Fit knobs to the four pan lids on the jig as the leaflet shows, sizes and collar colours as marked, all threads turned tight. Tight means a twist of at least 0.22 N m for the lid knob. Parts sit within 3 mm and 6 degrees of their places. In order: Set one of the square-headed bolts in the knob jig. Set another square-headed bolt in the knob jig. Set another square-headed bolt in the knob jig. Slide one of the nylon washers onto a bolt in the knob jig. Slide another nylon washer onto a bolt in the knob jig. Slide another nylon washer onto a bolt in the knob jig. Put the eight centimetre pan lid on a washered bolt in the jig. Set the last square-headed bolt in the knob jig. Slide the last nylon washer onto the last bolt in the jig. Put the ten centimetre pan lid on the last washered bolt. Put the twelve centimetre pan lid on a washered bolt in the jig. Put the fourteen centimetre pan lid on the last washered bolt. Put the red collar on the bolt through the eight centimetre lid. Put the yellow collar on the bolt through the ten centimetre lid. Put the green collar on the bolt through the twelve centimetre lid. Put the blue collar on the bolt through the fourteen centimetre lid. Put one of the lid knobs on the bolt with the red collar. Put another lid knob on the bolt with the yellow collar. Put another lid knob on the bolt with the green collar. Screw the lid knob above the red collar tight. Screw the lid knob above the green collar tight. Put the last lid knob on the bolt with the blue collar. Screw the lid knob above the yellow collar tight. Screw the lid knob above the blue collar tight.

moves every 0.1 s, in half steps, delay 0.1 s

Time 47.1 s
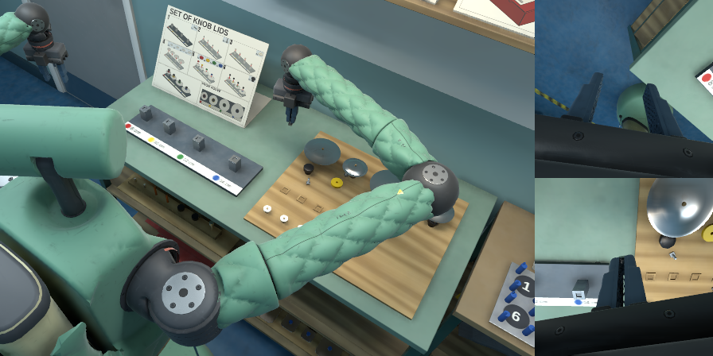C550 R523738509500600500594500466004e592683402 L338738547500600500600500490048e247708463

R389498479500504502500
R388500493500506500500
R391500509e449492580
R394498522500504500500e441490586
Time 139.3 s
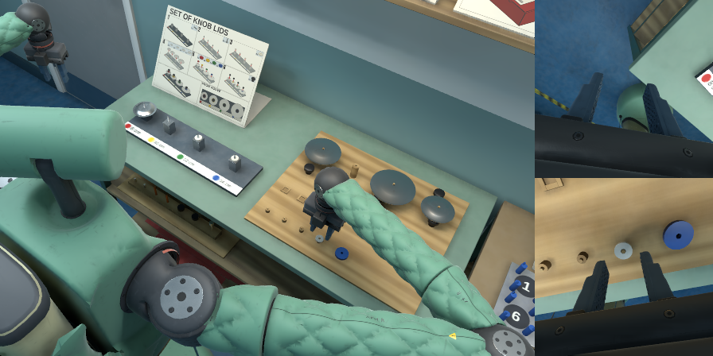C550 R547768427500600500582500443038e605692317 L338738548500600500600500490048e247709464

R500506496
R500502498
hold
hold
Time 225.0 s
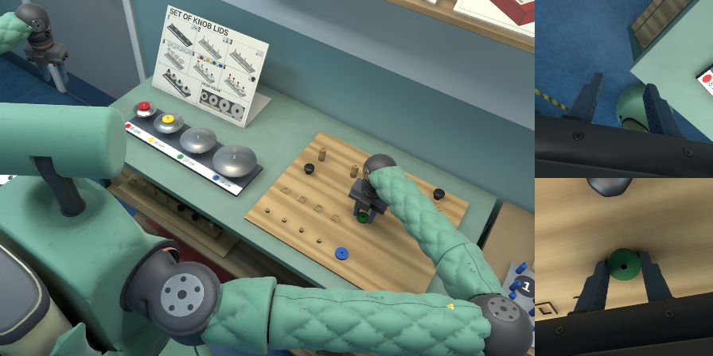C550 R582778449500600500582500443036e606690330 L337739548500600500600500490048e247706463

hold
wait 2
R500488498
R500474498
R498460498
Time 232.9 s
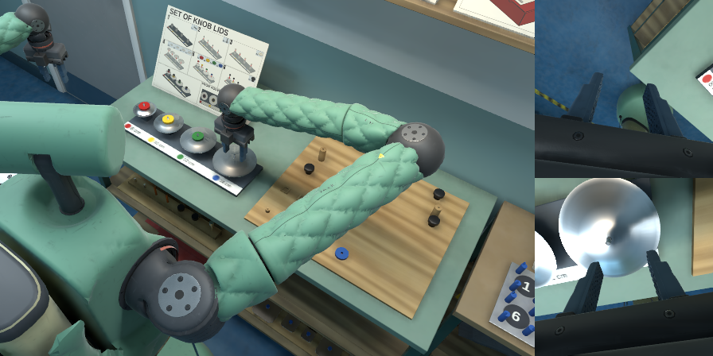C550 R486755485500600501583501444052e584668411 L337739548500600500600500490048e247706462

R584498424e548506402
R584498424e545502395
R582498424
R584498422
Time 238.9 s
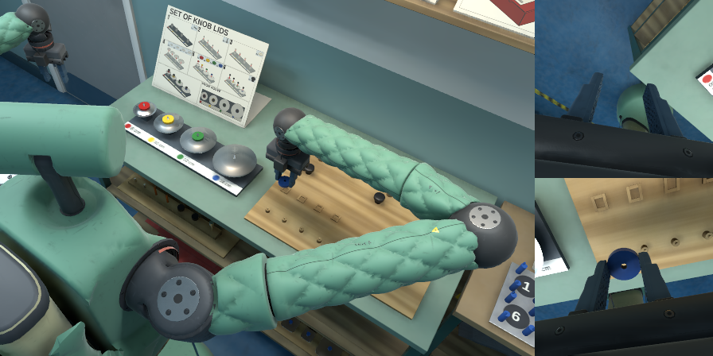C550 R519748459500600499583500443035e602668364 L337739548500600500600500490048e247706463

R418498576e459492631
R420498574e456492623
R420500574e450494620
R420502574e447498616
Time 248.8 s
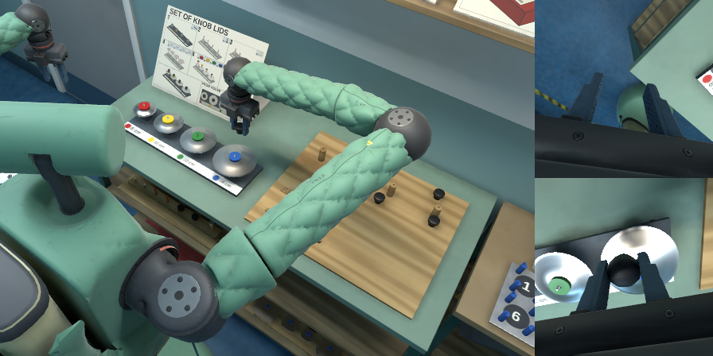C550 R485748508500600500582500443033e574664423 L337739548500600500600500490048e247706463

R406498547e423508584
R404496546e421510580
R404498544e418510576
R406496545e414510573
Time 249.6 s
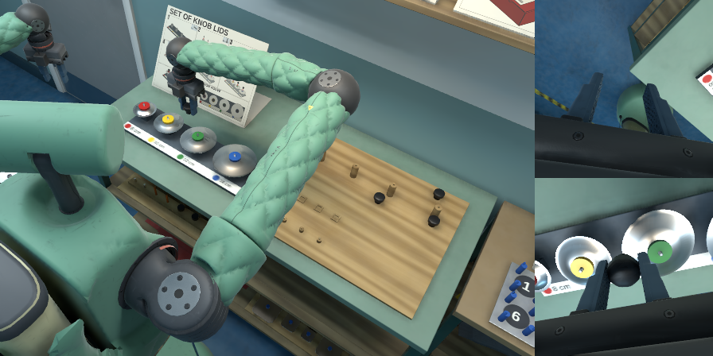C550 R443748528500600500582500443033e541665453 L337739548500600500600500490048e247706463

R404498544e399524558
R402500546e395524554
R406502545e396524548
R412506541e398530544
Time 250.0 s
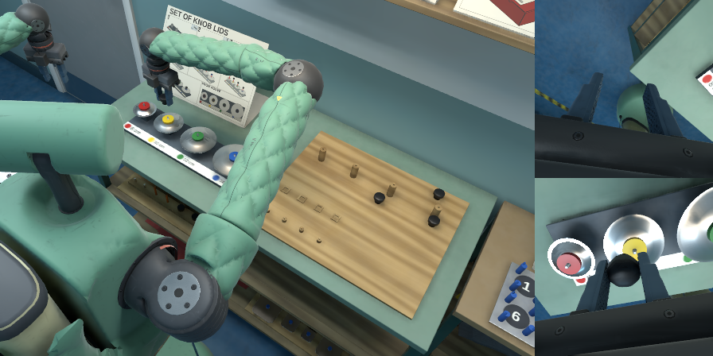C550 R422748539500600500582500443033e522668464 L337739548500600500600500490048e247706463

R425508536e407530537
R446512526
R463516517
R481520509
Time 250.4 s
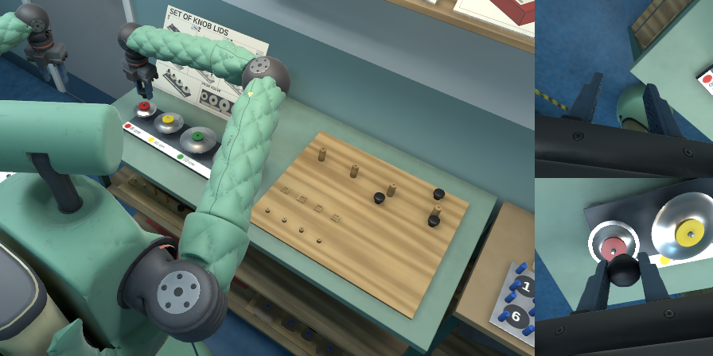C550 R406751547500600500583500443033e505672470 L337739548500600500600500490048e247706463

R494522502
R502520498
R502514496
R500508496
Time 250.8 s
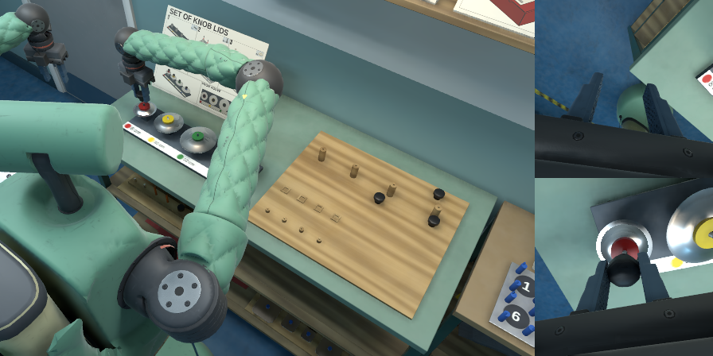C550 R403756548500600500583500444033e502675472 L337739548500600500600500490048e247706463

R500504496
R500502498
R500500498
hold
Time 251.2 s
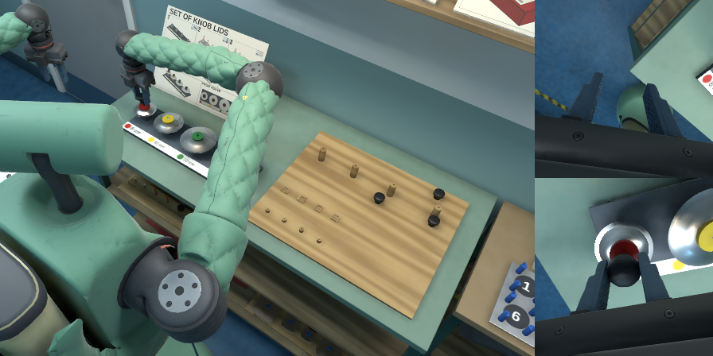C550 R403758548500600500583500444033e502676472 L337739548500600500600500490048e247706463

hold
hold
R502500496
R500502496
R500504496
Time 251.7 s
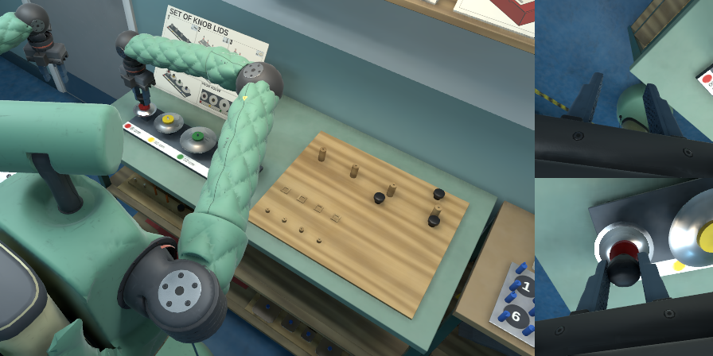C550 R403758548500600500583500443033e502677472 L337739548500600500600500490048e247706463

R500504496
R502504496
R500504496
R500504496
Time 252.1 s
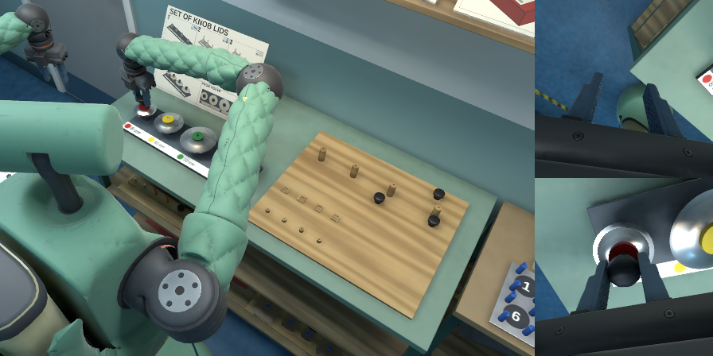C550 R403760548500600500583500443033e502678472 L337739548500600500600500490048e247706463

hold
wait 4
R502498496
Re484504505
hold
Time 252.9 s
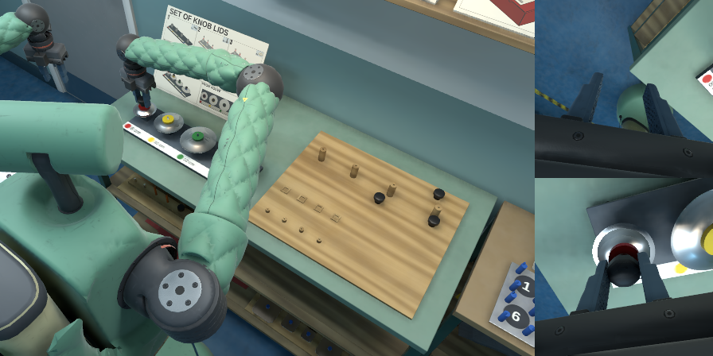C550 R403761548500600500583500444033e502678472 L337739548500600500600500490048e247706463

hold
hold
R502498496500500500511
hold
hold
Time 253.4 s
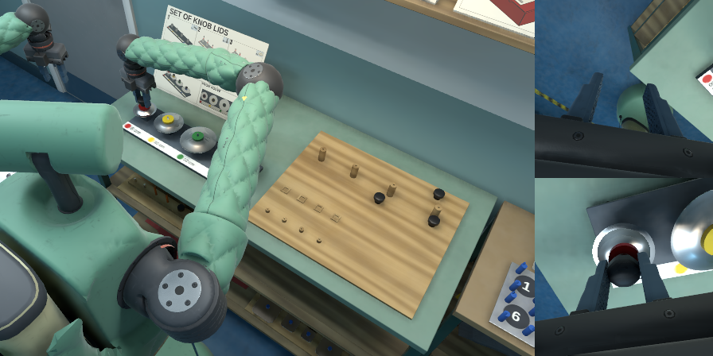C550 R403761548499600500583501444033e502677472 L337739548500600500600500490048e247706463

R500496496
hold
hold
hold
R500486498
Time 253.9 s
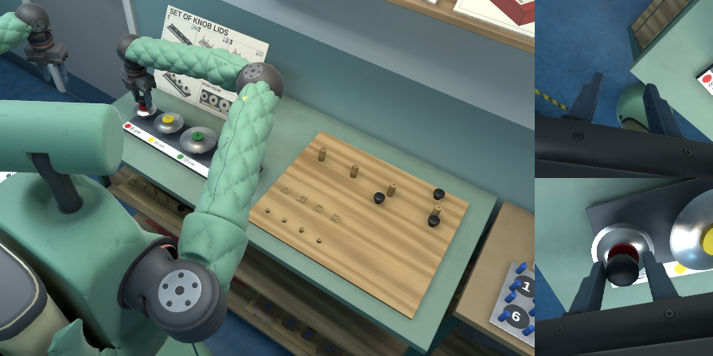C550 R403761548500600500583500444044e502677472 L337739548500600500600500490048e247706463

R500472498
R502460496
R504454494
R521456486
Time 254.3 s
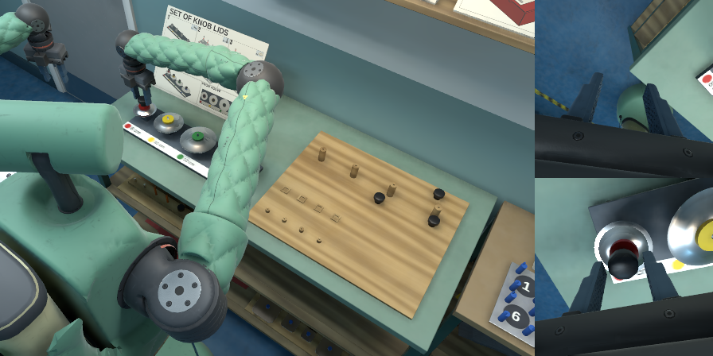C550 R403756548500600500583500444044e503675472 L337739548500600500600500490048e247706463

R544464475e529484490
R569476463e556484480
R584484455e570486474
R594488451
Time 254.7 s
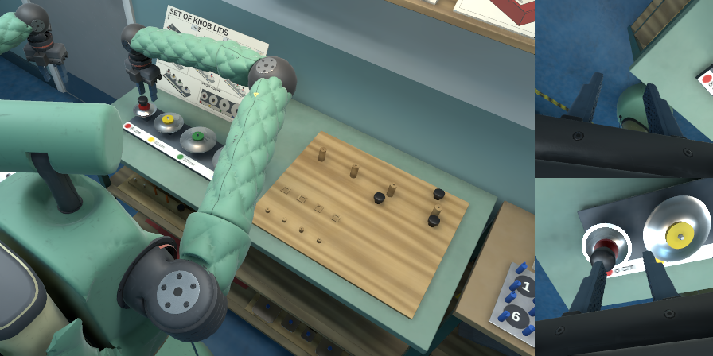C550 R412749544500600500583501444044e512670468 L337739548500600500600500490048e247706463

R596492450
R598496448
R598496448e578496458
R596496450e572496458
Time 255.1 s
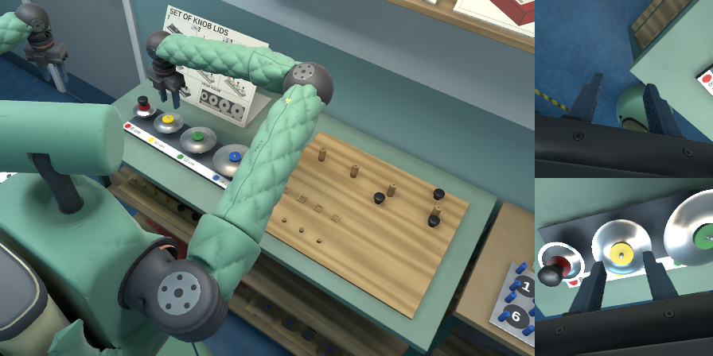C550 R432748533499600501583501444044e533667458 L337739548500600500600500490048e247706463

R596496450e572498454
R598498448e576504448
R598498448498500500504e573502446
R600498448
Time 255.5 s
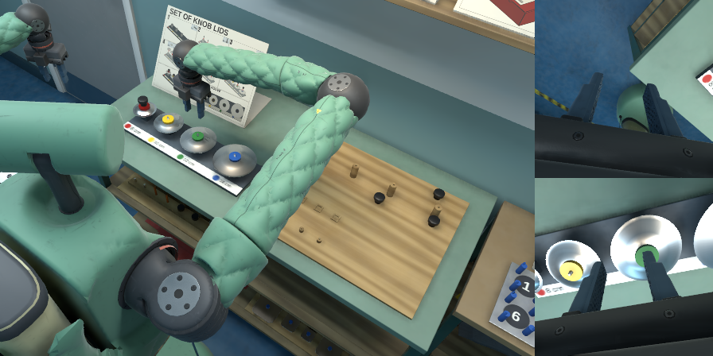C550 R453748523499600501583501444044e551665446 L337739548500600500600500490048e247706463

R598496448
R596498448e565504435
R598496448500500498500
R598496450
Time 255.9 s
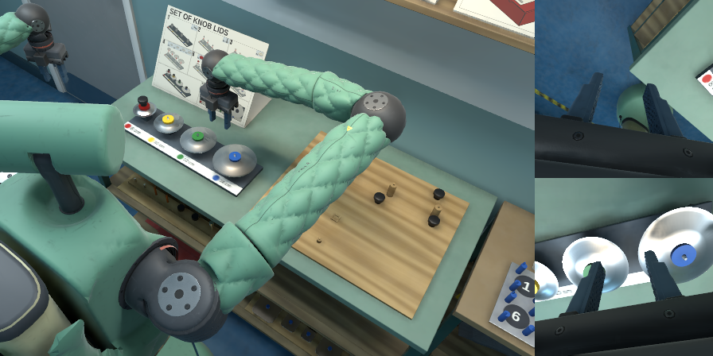C550 R474748513499600500583501444048e567664431 L337739548500600500600500490048e247706463

R598498450e560510429
R600498450e556510426
R600496452e552508424
R600498454e548510424
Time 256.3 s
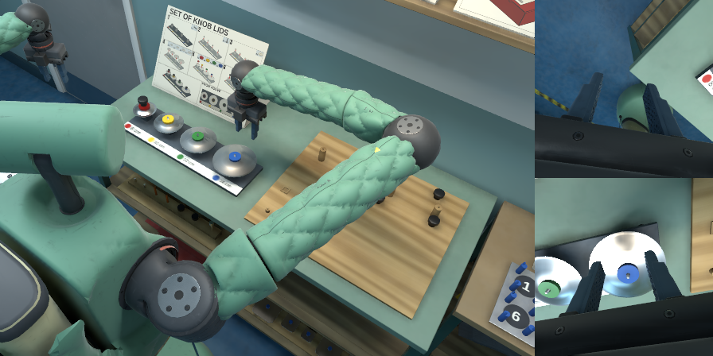C550 R495748502500600500583500444048e582665413 L337739548500600500600500490048e247706462

R602496454e544510421
R602498456e540514423
R602498458e536514425
R602496460e532514426
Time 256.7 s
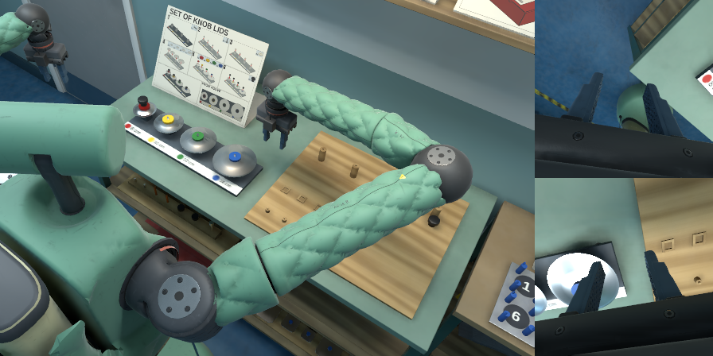C550 R517748493500600500583500444048e592667394 L337739548500600500600500490048e247706462

R602496460e530516426
R604498460e526516428
R604498460e522516432
R606498460e520516429
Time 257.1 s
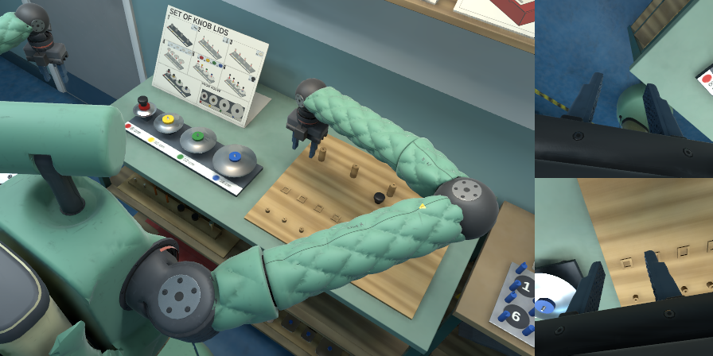C550 R538748485500600500583500444048e599669376 L337739548500600500600500490048e247706462

R601498462e515514437
R599498462e513516441
R603500462e511516443
R604504460e511522443
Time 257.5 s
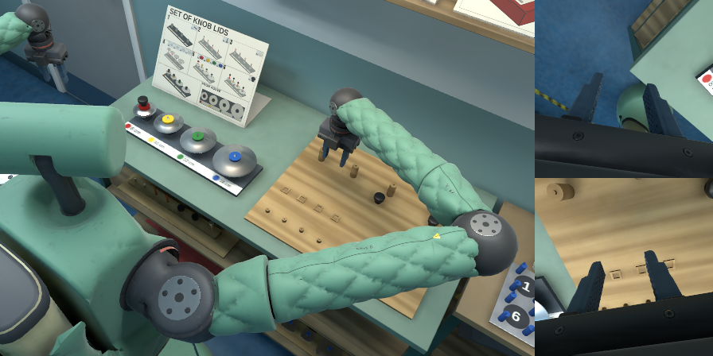C550 R561748478500600500583500444048e603672360 L337739548500600500600500490048e247706462

R604508460e508520448
R601516462e505518458
R597528464e505524462
R581542468e504526474
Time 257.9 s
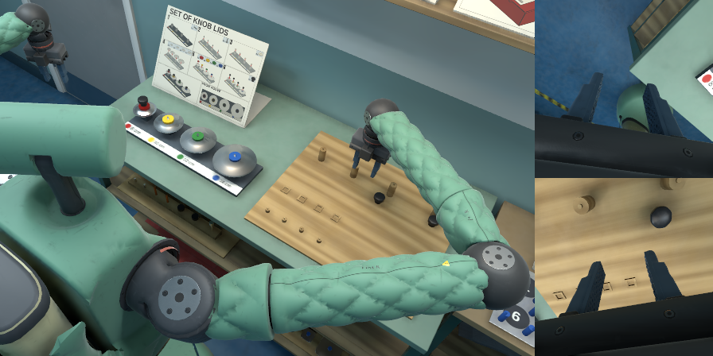C550 R583750470500600500583500444048e605676347 L337739548500600500600500490048e247706462

R562550475
R537550485
R519546491
R504538496
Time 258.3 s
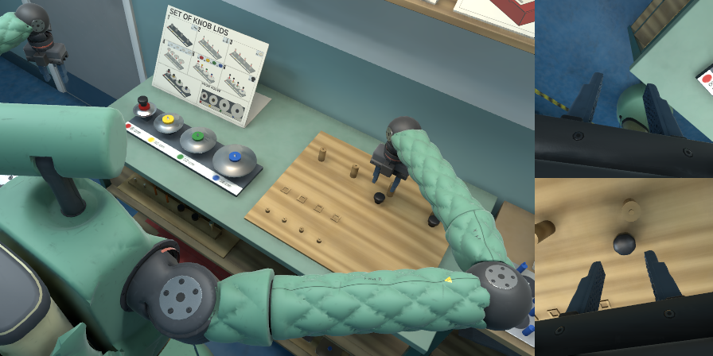C550 R596760465500600500583500444048e606682341 L337739548500600500600500490048e247707462

R500528496
R500520498
R500516498
R500512498
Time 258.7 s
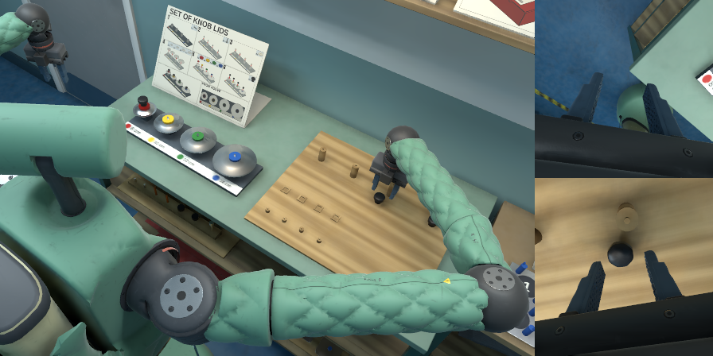C550 R597767465500600500583500444048e606685341 L337739548500600500600500490048e247707462

R500506496
hold
R500498498
hold
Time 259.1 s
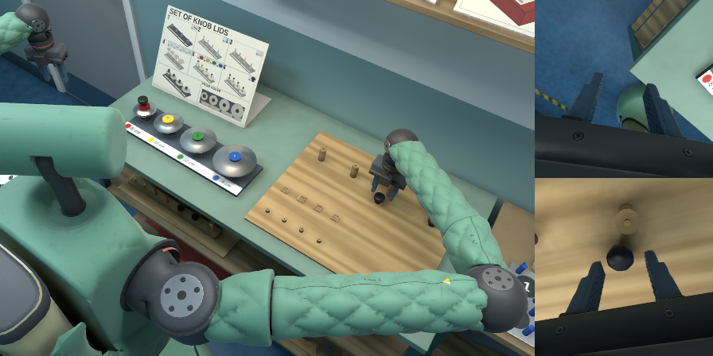C550 R597769465500600500583500444048e606685342 L337739548500600500600500490048e247707462

hold
hold
hold
R500500498
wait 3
R498506498e501500514
R496518500e501504518 Le505496510
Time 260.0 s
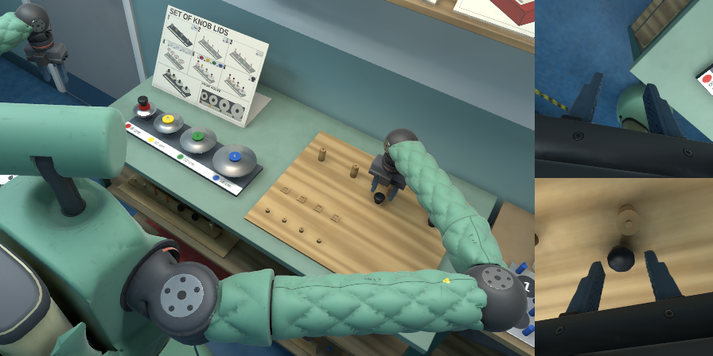C550 R597770465500600500583500444048e606685342 L337739548500600500600500490048e247707462

R496530500e501508518
R498538498e501514516
R500524498
R500514498
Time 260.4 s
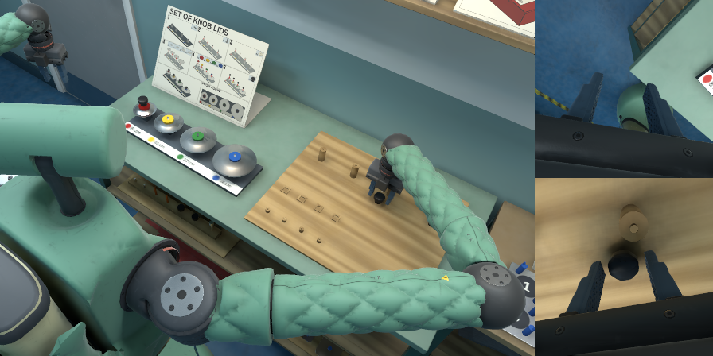C550 R596776465500600500583500444048e607687344 L337739548500600500600500490048e247707463

hold
hold
R500498496500500500484
hold
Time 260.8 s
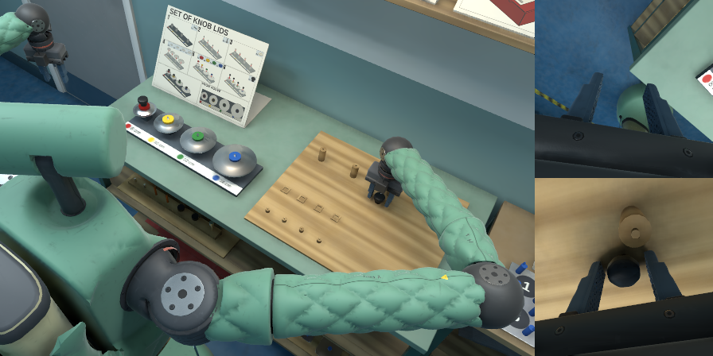C550 R596778465500600500583500444048e607687344 L337739548500600500600500490048e247707462

hold
hold
R500496498500500500497
hold
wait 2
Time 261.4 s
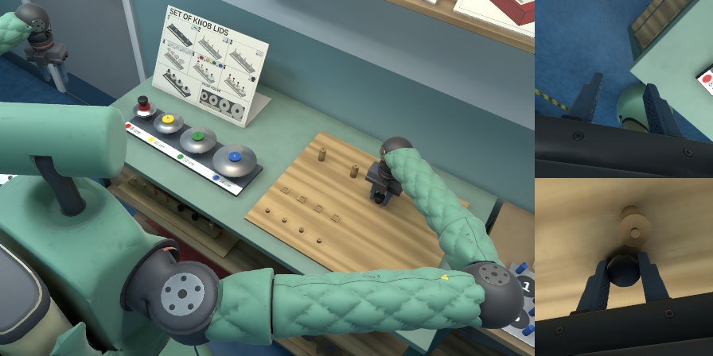C550 R596778465500600500583500444032e607687344 L337739548500600500600500490048e247707462

R500486498
R500474498
R500460498
R496448500
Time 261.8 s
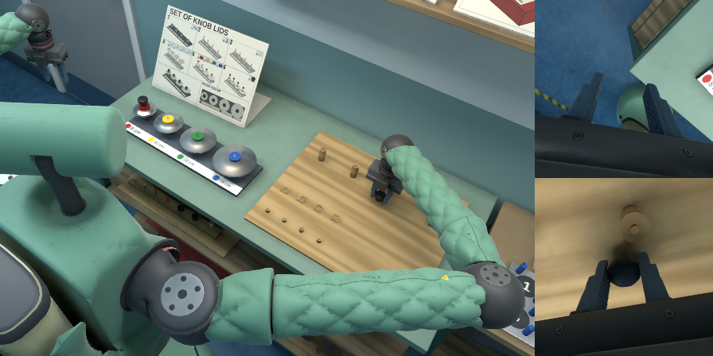C550 R596774465500600500583500444032e607687344 L337739548500600500600500490048e247707462

R486434503e498476506
R473424506e497472512
R451418514e496470520
R430424522e495470536
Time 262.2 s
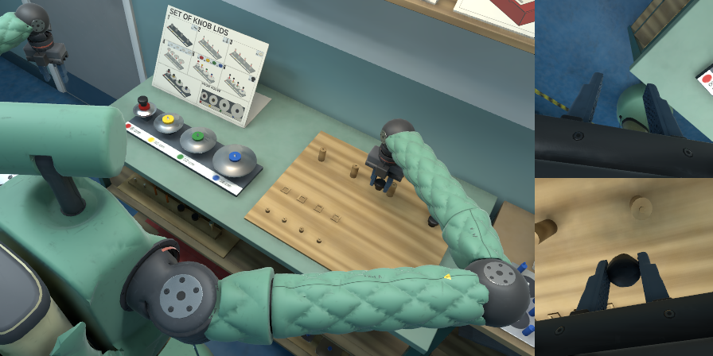C550 R592760467500600500583500444032e606682343 L337739548500600500600500490048e247706462

R411438531e494470550
R403456534e491468563
R399474534e491476567
R397484534e490484571
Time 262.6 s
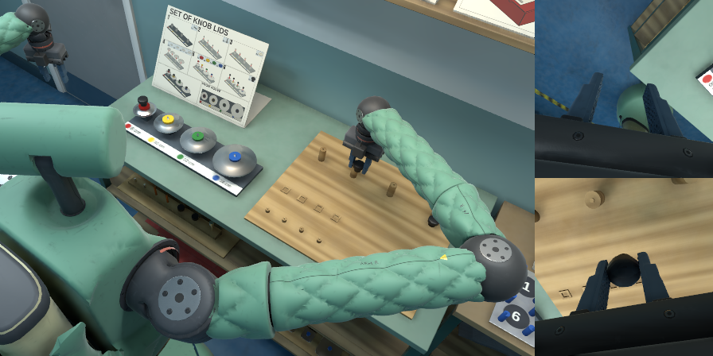C550 R573749474501600500583499444032e605675351 L337739548500600500600500490048e247707463

R395492534e488486577
R395496534e485486581
R393498534e481488587
R395498534e479490587
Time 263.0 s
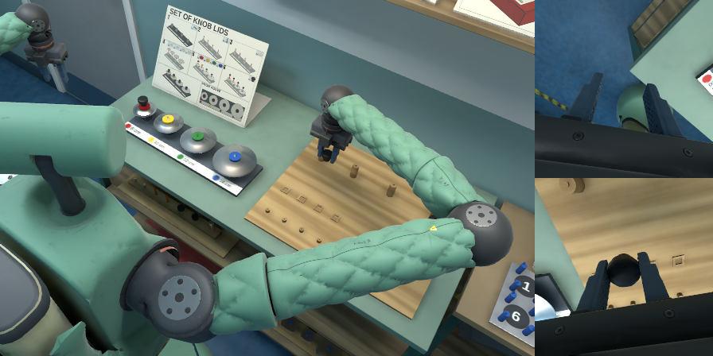C550 R550748482501600500583499444032e602671366 L337739548500600500600500490048e247707463

R393498536e475490590
R395498536502500502500e471488590
R395498536
R397498536
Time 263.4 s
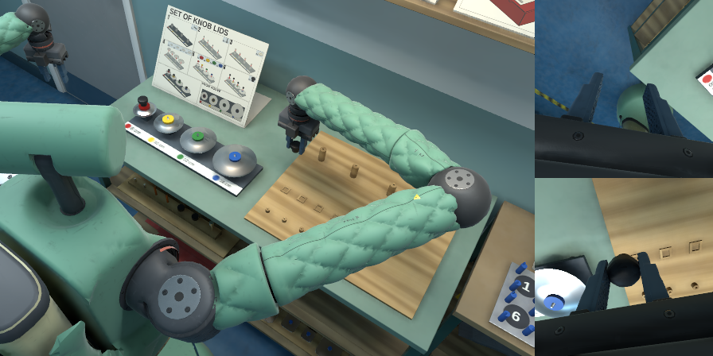C550 R527748490500600500583500444032e597668384 L337739548500600500600500490048e247707463

R395498538e456494599
R394496540e450494600
R396496540e446492596
R397498538
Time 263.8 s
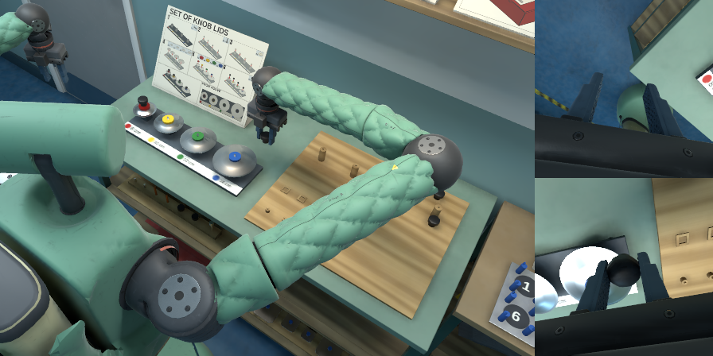C550 R504748499500600500583500444032e588666403 L337739548500600500600500490048e247706463

R398496540
R398496542e432502595
R396496544e426500594
R398498542e425504588
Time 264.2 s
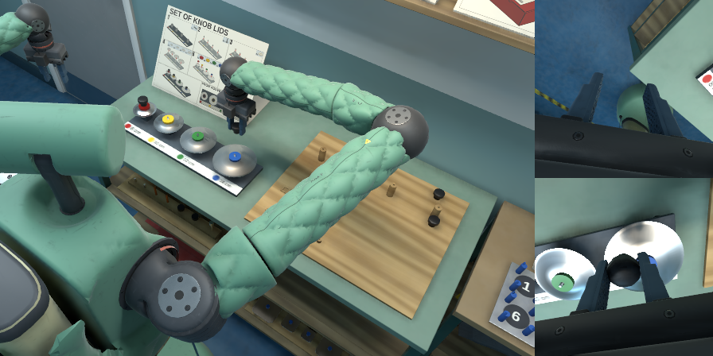C550 R482748508500600500583500444032e575664422 L337739548500600500600500490048e247707463

R398498542e423508584
R400498542e419510582
R398496544e415510580
R396498544e407510579
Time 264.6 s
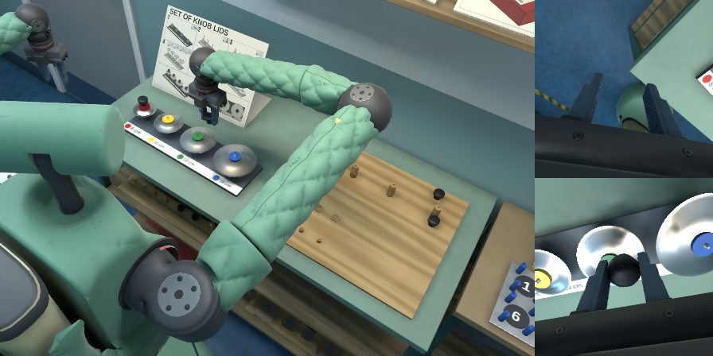C550 R460748518500600500583500444032e559664439 L337739548500600500600500490048e247707463

R396500544
R400502542
R411504539
R423506534e418518552
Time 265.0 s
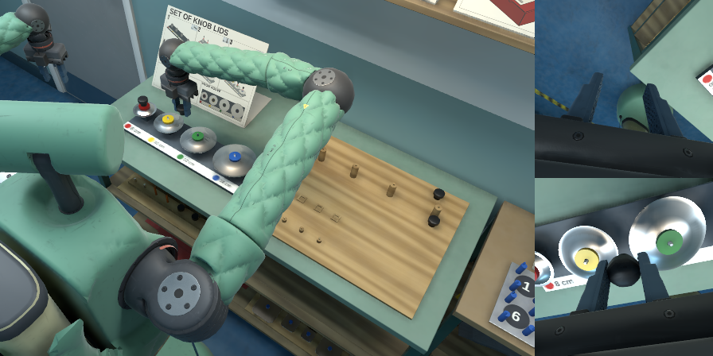C550 R438749527500600500583500444032e541666453 L337739548500600500600500490048e247706463

R438512525
R457518517
R477522506
R496520500
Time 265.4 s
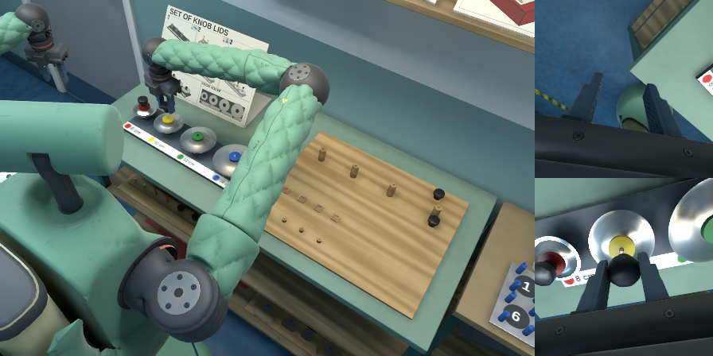C550 R426753533500600500583500444032e528668461 L337739548500600500600500490048e247707463

R500518498
R500512498
R500508496
R500506496
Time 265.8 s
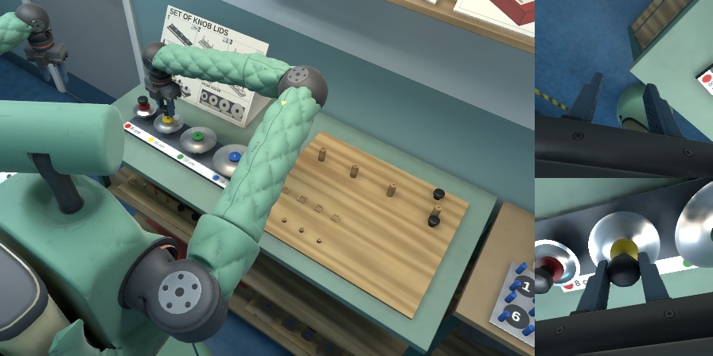C550 R426756533500600500583500444032e527671462 L337739548500600500600500490048e247706463

R500504496
R500502498
hold
hold
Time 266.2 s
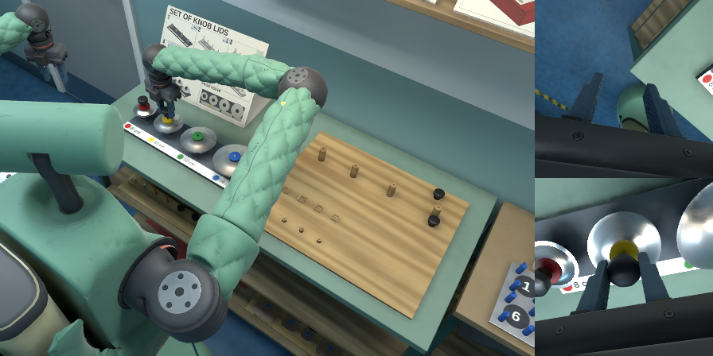C550 R426758533500600500583500444032e527672462 L337739548500600500600500490048e247707463

hold
hold
hold
R500496496
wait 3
R500500496
R500502496
R502504496
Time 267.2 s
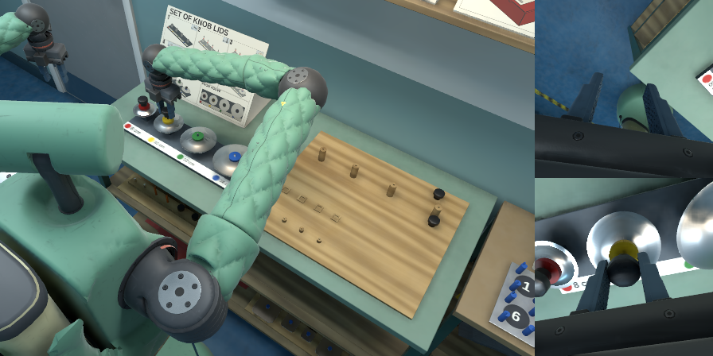C550 R426758533500600500583500444032e527672462 L337739548500600500600500490048e247706463

R502504496
R500504496
R500502498
R500502498
